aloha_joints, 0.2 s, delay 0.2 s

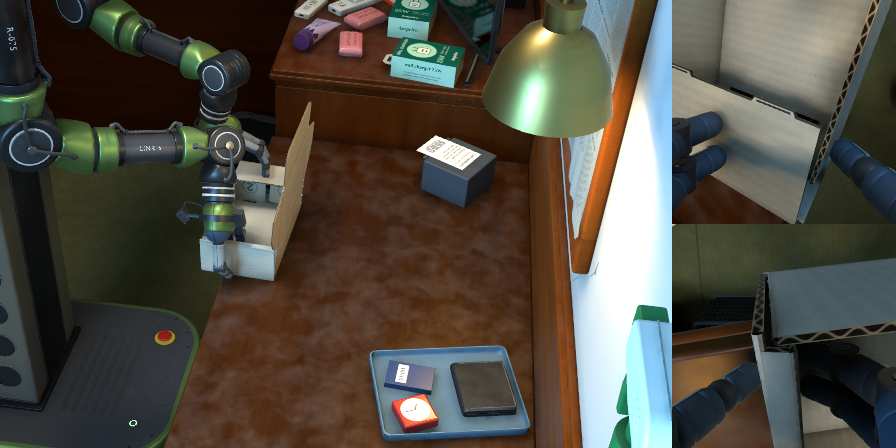R joints -31 -8 87 -33 -95 -50, 373 -114 721, 14 6 -99, 7 100 7, 21, tips 0 -22 143, 12 16 145, -12 16 145. L joints -25 -17 104 7 -99 29, 353 111 769, 44 2 -90, -90 -7 -44, 66, tips 0 38 145, 12 -46 146, -12 -44 146. Torso joints 686. Base. Camera 697 -1549 1955, -7 79 -61, 99 12 4
[-0.428, -0.303, 1.815, 0.128, -1.723, 0.502, 0.52, 0.000, 0.038, 0.145, 0.012, -0.046, 0.146, -0.012, -0.044, 0.146, -0.549, -0.144, 1.517, -0.571, -1.658, -0.868, 0.17, 0.000, -0.022, 0.143, 0.012, 0.016, 0.145, -0.012, 0.016, 0.145, 0.686, 0.000, 0.000, 0.000]

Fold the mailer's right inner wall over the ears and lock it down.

[-0.418, -0.283, 1.778, 0.136, -1.742, 0.495, 0.40, 0.000, 0.036, 0.145, 0.012, -0.039, 0.146, -0.012, -0.036, 0.146, -0.434, -0.205, 1.601, -0.456, -1.530, -0.955, 0.01, 0.000, -0.012, 0.141, 0.012, 0.004, 0.142, -0.012, 0.006, 0.143, 0.685, 0.000, 0.000, 0.000]
